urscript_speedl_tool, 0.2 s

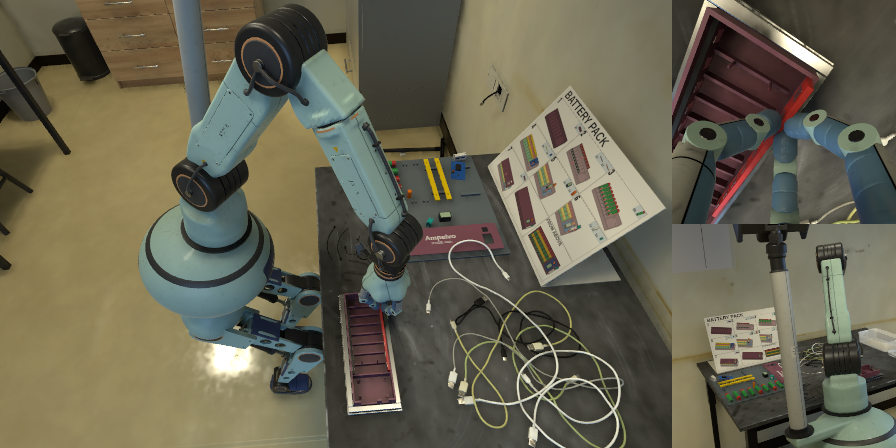R 63 823 448, -5 100 4, 99 5 9, 2, tips 0 -11 147, 6 5 145, -6 5 145. Base. Camera 880, -4 77 64, 100 5 0

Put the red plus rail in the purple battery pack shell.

speedl(in_tool([-0.004, 0.001, 0.007, -0.01, 0.24, -0.02]), a=5)
rq_move(255)
set_thumb([0.000, 0.000, 0.000])
set_index([0.000, 0.000, 0.000])
set_middle([0.000, 0.000, 0.000])
set_base([0.000, 0.000, 0.00])
